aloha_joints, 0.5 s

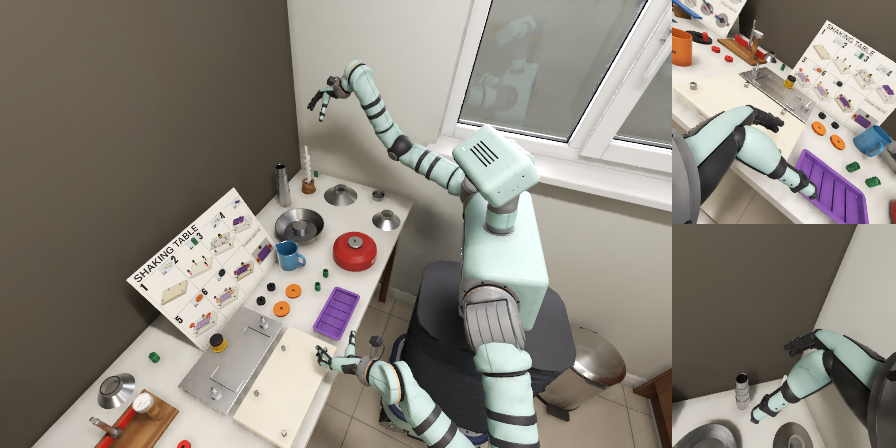R joints 92 47 -4 71 75 -130 109, 674 -337 432, 42 35 -84, 68 -73 3, 81, tips 13 -10 103, 18 89 104, 3 90 105. L joints -20 53 16 144 57 -50 117, 397 280 105, 46 -79 -39, -77 -58 27, 81, tips 13 10 103, 18 -89 104, 3 -89 105. Torso joints 185. Base. Camera 280 649 898, 22 -69 -69, -95 -31 0
[-0.352, 0.922, 0.287, 2.519, 0.993, -0.868, 2.039, 1.00, 0.013, 0.010, 0.103, 0.018, -0.089, 0.104, 0.003, -0.089, 0.105, 1.598, 0.826, -0.065, 1.234, 1.308, -2.277, 1.908, 1.00, 0.013, -0.010, 0.103, 0.018, 0.089, 0.104, 0.003, 0.090, 0.105, 0.185, 0.000, 0.000, 0.000]

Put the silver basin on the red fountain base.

[-0.365, 0.920, 0.295, 2.524, 0.995, -0.860, 2.032, 1.00, 0.013, 0.010, 0.103, 0.018, -0.089, 0.104, 0.003, -0.089, 0.105, 1.596, 0.828, -0.060, 1.249, 1.319, -2.294, 1.923, 1.00, 0.013, -0.010, 0.103, 0.018, 0.089, 0.104, 0.003, 0.090, 0.105, 0.185, 0.045, -0.022, 0.073]
